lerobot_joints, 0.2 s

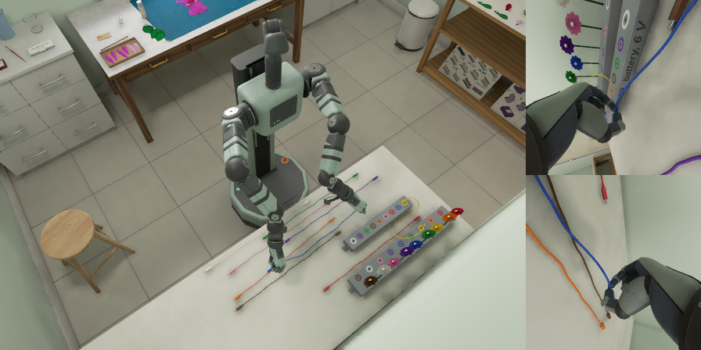R joints 113 31 24 85 37 25 -46, 606 -403 64, 2 -53 -85, 100 -2 3, 0, tips 14 29 91, 16 44 92, 5 38 53, -9 35 48. L joints 98 -16 43 57 73 14 -19, 605 84 57, 1 54 -84, -100 -7 -6, 0, tips 15 -30 91, 16 -46 92, 5 -37 54, -8 -35 47. Torso joints 682. Base. Camera 956 -651 1570, -43 27 -86, 57 82 -3
{"right_j1.pos": 113.4, "right_j2.pos": 30.8, "right_j3.pos": 24.4, "right_j4.pos": 85.1, "right_j5.pos": 37.1, "right_j6.pos": 25.0, "right_j7.pos": -45.8, "right_grip.pos": 0, "right_thumb_x.pos": 14.0, "right_thumb_y.pos": 28.6, "right_thumb_z.pos": 90.9, "right_index_x.pos": 15.8, "right_index_y.pos": 43.5, "right_index_z.pos": 92.1, "right_middle_x.pos": 5.5, "right_middle_y.pos": 37.5, "right_middle_z.pos": 53.4, "right_ring_x.pos": -8.5, "right_ring_y.pos": 35.4, "right_ring_z.pos": 47.6, "left_j1.pos": 98.1, "left_j2.pos": -16.0, "left_j3.pos": 43.2, "left_j4.pos": 56.8, "left_j5.pos": 72.6, "left_j6.pos": 14.0, "left_j7.pos": -18.8, "left_grip.pos": 0, "left_thumb_x.pos": 14.5, "left_thumb_y.pos": -30.4, "left_thumb_z.pos": 90.7, "left_index_x.pos": 16.0, "left_index_y.pos": -45.8, "left_index_z.pos": 91.7, "left_middle_x.pos": 5.3, "left_middle_y.pos": -37.4, "left_middle_z.pos": 53.9, "left_ring_x.pos": -8.2, "left_ring_y.pos": -35.5, "left_ring_z.pos": 47.5, "t1.pos": 681.9, "forward.pos": 0.0, "left.pos": 0.0, "turn_left.pos": 0.0}

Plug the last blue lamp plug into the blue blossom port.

{"right_j1.pos": 118.9, "right_j2.pos": 36.8, "right_j3.pos": 27.3, "right_j4.pos": 89.7, "right_j5.pos": 37.1, "right_j6.pos": 22.1, "right_j7.pos": -45.8, "right_grip.pos": 1, "right_thumb_x.pos": 14.8, "right_thumb_y.pos": 33.1, "right_thumb_z.pos": 89.1, "right_index_x.pos": 16.6, "right_index_y.pos": 39.3, "right_index_z.pos": 89.4, "right_middle_x.pos": 5.5, "right_middle_y.pos": 37.2, "right_middle_z.pos": 55.3, "right_ring_x.pos": -8.5, "right_ring_y.pos": 35.4, "right_ring_z.pos": 48.5, "left_j1.pos": 103.4, "left_j2.pos": -10.8, "left_j3.pos": 48.6, "left_j4.pos": 66.4, "left_j5.pos": 73.2, "left_j6.pos": 16.1, "left_j7.pos": -10.0, "left_grip.pos": 1, "left_thumb_x.pos": 15.3, "left_thumb_y.pos": -34.5, "left_thumb_z.pos": 88.7, "left_index_x.pos": 16.6, "left_index_y.pos": -42.3, "left_index_z.pos": 89.7, "left_middle_x.pos": 5.3, "left_middle_y.pos": -37.4, "left_middle_z.pos": 54.9, "left_ring_x.pos": -8.2, "left_ring_y.pos": -35.2, "left_ring_z.pos": 48.9, "t1.pos": 683.1, "forward.pos": 0.1, "left.pos": 0.2, "turn_left.pos": 0.0}
